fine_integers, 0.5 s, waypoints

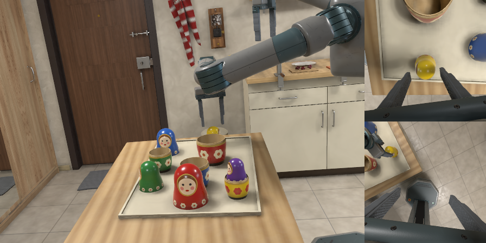R 442 12 1311, 0 0 -100, 0 -100 0, 128. L 580 278 970, 0 0 -100, 72 69 0, 76. Base. Camera -365 1520 1461, 64 -71 -29, -76 -64 -11
44230,1195,131091,31395,-7,-36,12800,57959,27760,97019,12357,28882,-36,7611,0,0,0

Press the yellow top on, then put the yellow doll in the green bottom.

44236,1220,131092,31391,-4,-53,12800,58036,27712,92025,12347,28874,-18,7611,6,-8,-2
